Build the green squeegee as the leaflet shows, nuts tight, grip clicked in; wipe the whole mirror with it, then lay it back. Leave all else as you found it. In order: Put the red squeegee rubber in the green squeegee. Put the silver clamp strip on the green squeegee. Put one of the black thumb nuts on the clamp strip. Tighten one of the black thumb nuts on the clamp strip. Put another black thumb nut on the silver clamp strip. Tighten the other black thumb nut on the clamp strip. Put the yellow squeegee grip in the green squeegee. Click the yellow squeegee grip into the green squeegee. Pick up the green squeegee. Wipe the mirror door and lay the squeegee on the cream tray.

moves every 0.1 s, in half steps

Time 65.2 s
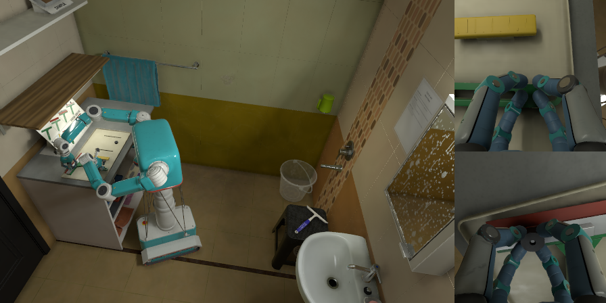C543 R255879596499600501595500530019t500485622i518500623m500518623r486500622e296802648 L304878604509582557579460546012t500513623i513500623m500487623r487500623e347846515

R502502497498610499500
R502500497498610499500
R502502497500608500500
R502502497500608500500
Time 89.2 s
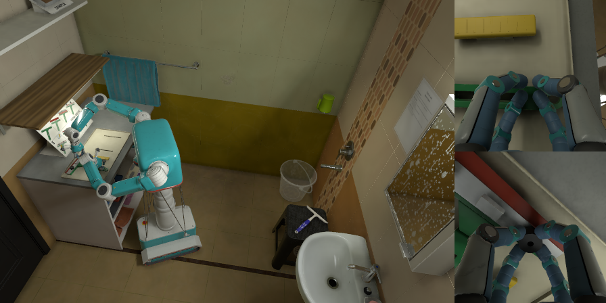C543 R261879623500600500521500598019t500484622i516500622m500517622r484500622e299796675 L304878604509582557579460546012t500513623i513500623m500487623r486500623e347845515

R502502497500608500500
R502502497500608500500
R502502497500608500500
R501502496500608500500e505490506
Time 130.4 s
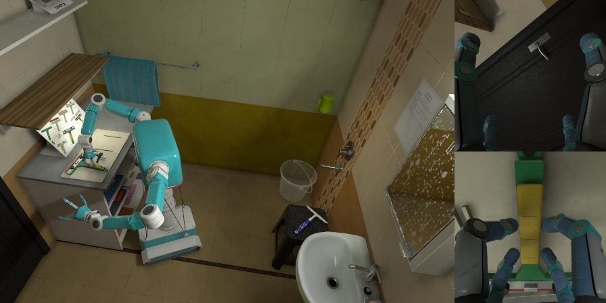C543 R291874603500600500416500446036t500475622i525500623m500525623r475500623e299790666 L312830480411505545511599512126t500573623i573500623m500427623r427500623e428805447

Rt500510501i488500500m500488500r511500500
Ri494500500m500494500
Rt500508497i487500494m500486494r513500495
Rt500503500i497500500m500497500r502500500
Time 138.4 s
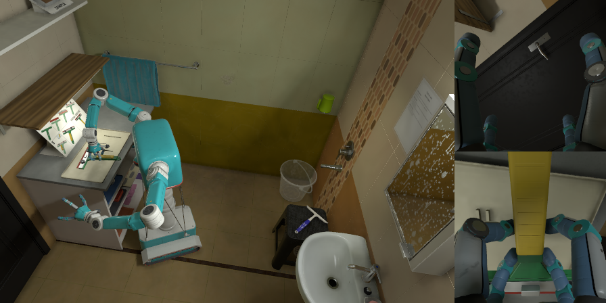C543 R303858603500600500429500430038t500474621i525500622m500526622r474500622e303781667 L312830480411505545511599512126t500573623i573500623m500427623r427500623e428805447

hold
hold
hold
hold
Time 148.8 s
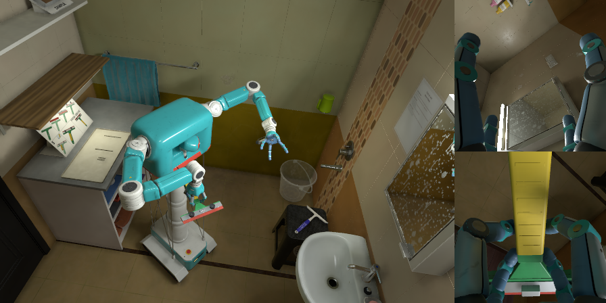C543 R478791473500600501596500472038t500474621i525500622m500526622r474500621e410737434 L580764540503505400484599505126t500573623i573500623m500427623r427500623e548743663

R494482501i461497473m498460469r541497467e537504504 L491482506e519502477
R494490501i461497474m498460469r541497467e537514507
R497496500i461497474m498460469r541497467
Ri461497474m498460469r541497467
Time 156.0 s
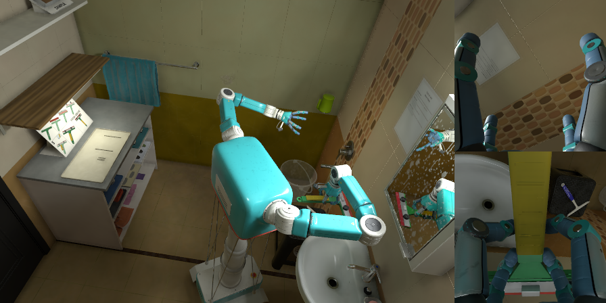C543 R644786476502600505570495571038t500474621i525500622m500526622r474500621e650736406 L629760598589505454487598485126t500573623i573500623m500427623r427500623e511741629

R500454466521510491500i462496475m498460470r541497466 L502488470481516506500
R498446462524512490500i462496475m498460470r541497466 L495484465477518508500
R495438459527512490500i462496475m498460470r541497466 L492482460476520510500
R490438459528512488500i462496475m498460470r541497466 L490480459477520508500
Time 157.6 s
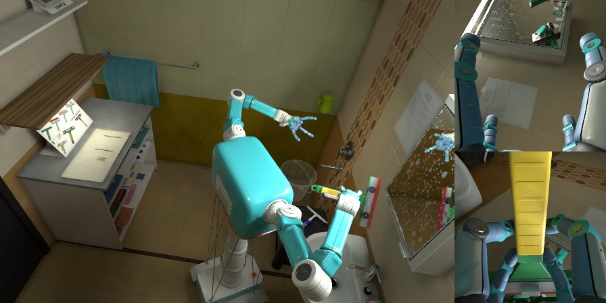C543 R640734439545558568572432510038t500474621i525500622m500526622r474500621e575719350 L623741559551477417442562447126t500573623i573500623m500427623r427500623e527743630

R496440460527514490500i462496475m498460470r541496466e414560486 L493484461476520510500
R496440460528512488500i462496475m498460470r541496466e440578484 L496482460476520510500
R498440462528512488500i462496475m498460470r541496466e459582485 L497480459477520508500
R498440462527512490500i462496475m498460470r541496466e471578489 L495480459477520508500
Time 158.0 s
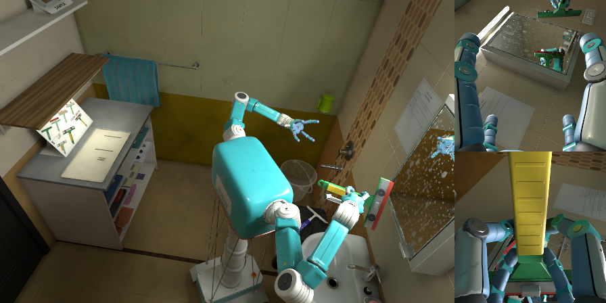C543 R639718427557536574565426486038t500474621i525500622m500526622r474500621e564730347 L621735548539464415429547448126t500573623i573500623m500427623r427500623e533747629

R497440463527514490500i462496475m498460470r541496466e480576493 L493482461476520510500
R497440463528514488500i462496475m498460470r541496466e492580494 L493484461476520510500
R497440463527512490500i462496475m498460470r541496466 L495482459476520510500
R497442463527512490500i462496475m498461470r541496466 L496482460476520510500
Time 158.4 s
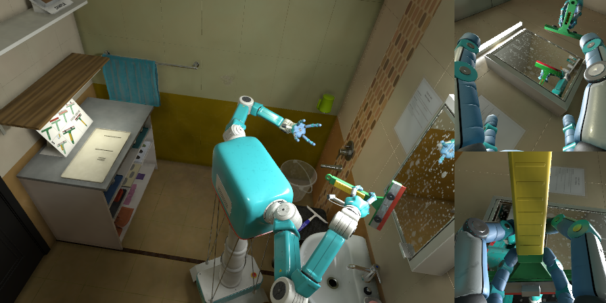C543 R639707419565518574558426467038t500474621i525500622m500526622r474500621e562742346 L619730539530453417419534452126t500573623i573500623m500427623r427500623e541752628

R498446469524512490500i462496475m498461470r541496466e564598496 L495484462474520509500
R500454476519510491500i462496475m498461470r541496466e573584501 L493482461475518507500
R503464482515508493500i462495475m498461470r541496466e538554505 L496482460477518508500
R498474489511506495500i462495475m498461470r541496466e511538505 L495484462476520510500
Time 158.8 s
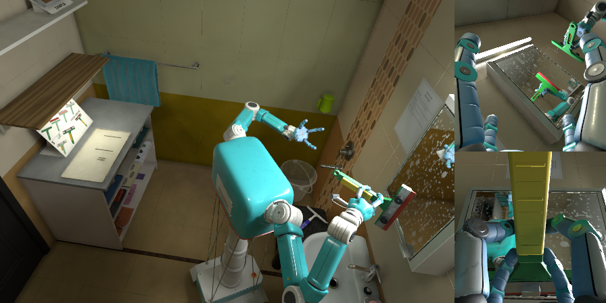C543 R639696411571502570550429450038t500474621i525500622m500526622r474500621e574753345 L618725528521439424410518460126t500573623i573500623m500427623r427500623e551759624

R494484498505502496500i462495475m498461470r541496466e502534504 L492484467479518509500
Ri462495475m498461470r541496466 L494486471483514507500
R501496506i462495475m498461470r541496466 L498492482488510504500
R503498507500502500500i462495475m498461470r541496466 L503496490490508503500
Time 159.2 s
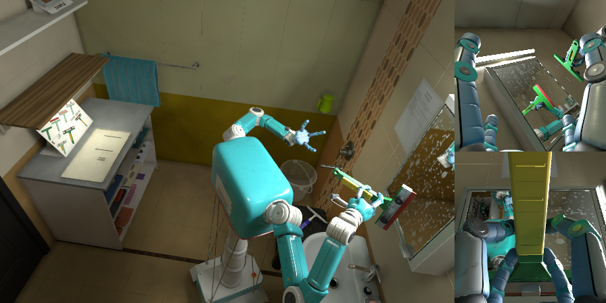C543 R638695410572500570549429449038t500474621i525500622m500526622r474500621e575754346 L616722521516431430406510468126t500573623i573500623m500427623r427500623e559766619

Ri462495475m498461470r541496466 L502498497493504503500
Ri462495475m498461470r541496466
Ri462495475m498461470r541496466 L500504507
R501498506i462495475m498461470r541496466
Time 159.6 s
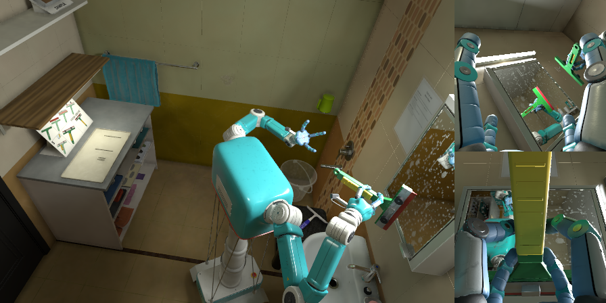C543 R638695410572499569549430449038t500474621i525500622m500526622r474500621e575754346 L615721520516430431405508469126t500573623i573500623m500427623r427500623e560767618

R503498507i462495475m498461470r541496466
Ri462495475m498461470r541496466
Ri462495475m498461470r541496466
R503496510t500529483i462495475m498461470r541496466e489516502 L504504508
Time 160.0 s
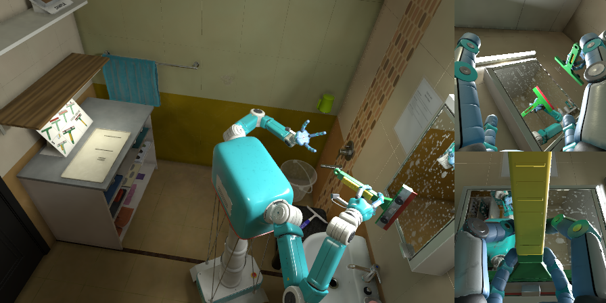C543 R638695410572499569549430449038t500474621i525500622m500526622r474500621e575754346 L616721520516430431405508469126t500573623i573500623m500427623r427500623e560767618

Ri462495475m498461470r541496466e484514501
R501496508i462495475m498461470r541496466
Ri462495475m498461470r541496466
Ri462495476m498461471r541496466
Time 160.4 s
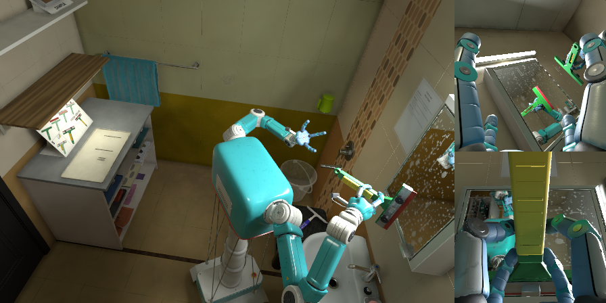C543 R638694411572499569549430449038t500475621i525500622m500526622r474500621e574752345 L616721520516430431405508469126t500573623i573500623m500427623r427500623e560767618

Ri462495476m498461471r541496466e486520502
R510488507498502499500i462495476m498461471r541496466
R518476506498504499500i462495476m498461471r541496466
R532464503500508500500i462495476m497461471r541496466 L501504508
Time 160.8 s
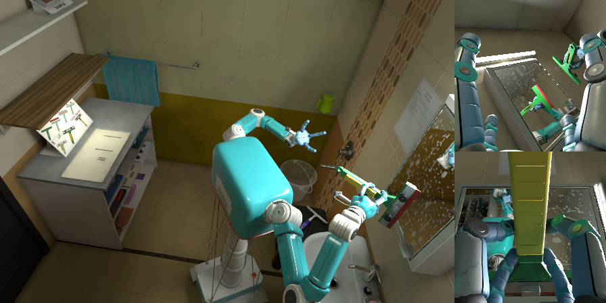C543 R641691410573499568548429448038t500475621i525500622m500526622r474500621e574749345 L616721520516430431405508469126t500573623i573500623m500427623r427500623e560767618

R546452501500512500500i462495476m497461471r541496466
R556440501500514500500i462495476m497461471r541496466
R562430500500516500500i462495476m497461471r541496466
R566424500500518500500i462495476m497461471r541496466
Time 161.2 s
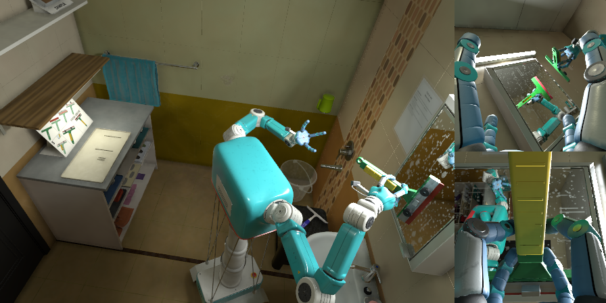C543 R653677409580499560542430443038t500475621i525500622m500526622r474500621e582736346 L616721520516430431405508469126t500573623i573500623m500427623r427500623e560767618

R567426499499518502500i462495476m497461471r541496466
R562432500497516500500i462495476m497461471r541496466
R556440501498514499500i462495476m497461471r541496466
R550458501500510500500i462495476m497461471r541496466
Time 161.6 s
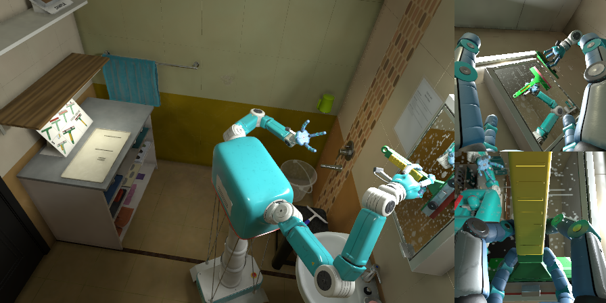C543 R666663407586499550535430439038t500475621i525500622m500526622r474500621e595723351 L616721520516430431405508469126t500573623i573500623m500427623r427500623e560767618

R548478502i462495476m497461471r541496466
R540492502498502499500i462495476m497461471r541496466
R535500503i462495476m497461471r541496466
R529502508i462495476m497461471r541496466
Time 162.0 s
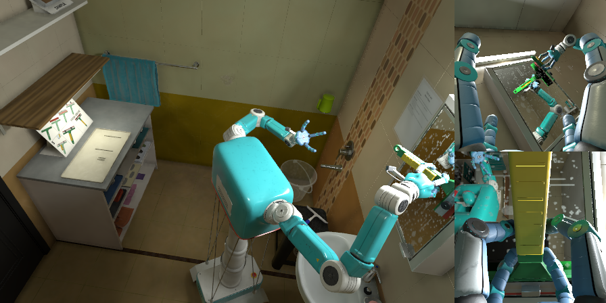C543 R675661406587499549534429438038t500475621i525500622m500526622r474500621e599719353 L616721520516430431405508469126t500573623i573500623m500427623r427500623e560767618

R522500513500500500500i462495476m497461471r541496466
R515500520i462495476m497461471r541496466
R507502525i462495476m497461471r541496466
R504502522i462495476m497461471r541496466
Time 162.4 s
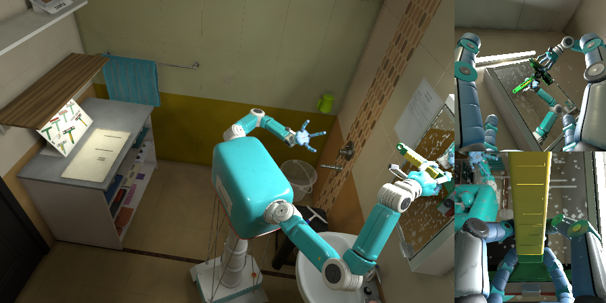C543 R677661408587499549534430438038t500475621i525500622m500526622r474500621e601718354 L616721520516430431405508469126t500573623i573500623m500427623r427500623e560767618

Ri462495476m497461471r541496466
Ri462495476m497461471r541496466
R501502508i462495476m497461471r541496466
Ri463495476m497461471r541496466
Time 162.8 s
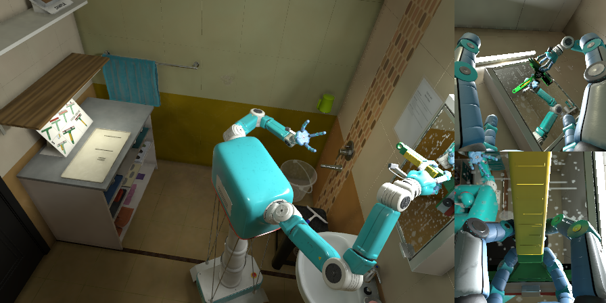C543 R677661409587499549534429438038t500475621i525500622m500526622r474500621e601718355 L616721520516430431405508469126t500573623i573500623m500427623r427500623e560767618

Ri463495476m497461471r541496466
Ri463495476m497461471r541496466
R501504508i463495476m497461471r541496466
Ri463495476m497461471r541496466
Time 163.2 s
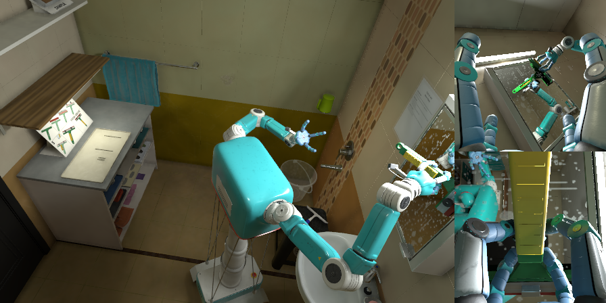C543 R677661409587499549534429438038t500475621i525500622m500526622r474500621e601718354 L616721520516430431405508469126t500573623i573500623m500427623r427500623e560767618

Ri463495476m497461471r541496466
Ri463495476m497461471r541496466
R503502510i463495476m497461471r541496466
R501502506i463495476m497461471r541496466
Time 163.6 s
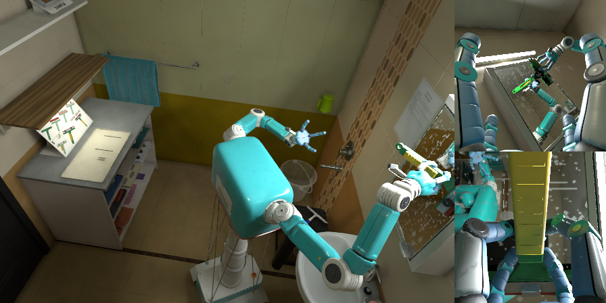C543 R677661409587499549534429438038t500475621i525500622m500526622r474500621e601718354 L616721520516430431405508469126t500573623i573500623m500427623r427500623e560767618

R496502495i463495476m497461471r541496466
R498500489i463495476m497461471r541496466
R508500496i463495476m497461471r541496466
R515502510i463495476m497461471r541496466
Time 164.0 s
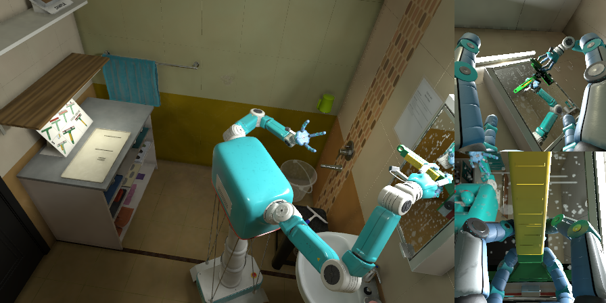C543 R677661406587499549534429438038t500475621i525500622m500526622r474500621e600719354 L615721520516430431405508469126t500573623i573500623m500427623r427500623e560767618

R513502524i463495476m497461471r541496466
R509502526i463495476m497461471r541496466
R508502520i463495476m497461471r541496466
Ri463495476m497461471r541496466
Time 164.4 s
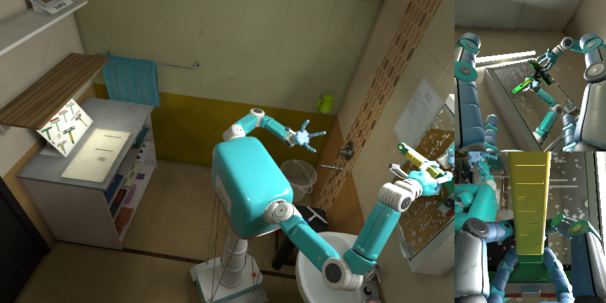C543 R678661408588498548533430437038t500474621i525500622m500526622r474500621e601718355 L616721520516430431405508469126t500573623i573500623m500427623r427500623e560767618

Rt500529484i463495476m497461471r541496466
Ri463495476m497461471r541496466
R507504517t500529483i463495476m497461471r541496466
R509504529i463495476m497461471r541496466
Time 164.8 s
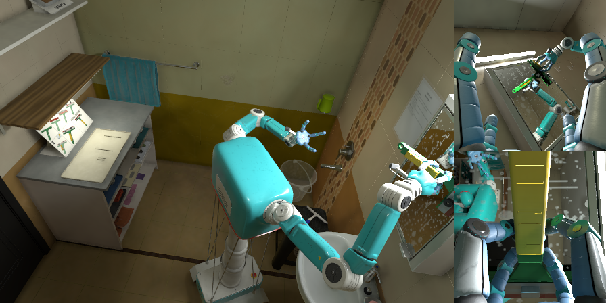C543 R678661409588498548533430437038t500474621i525500622m500526622r474500621e601718355 L615721520516430431405508469126t500573623i573500623m500427623r427500623e560767618

R512502543i463495476m497461471r541496466
R512502555i463495476m497461471r541496466
R513504561i463495476m497461471r541496466
R513504561i463495476m497461471r541496466
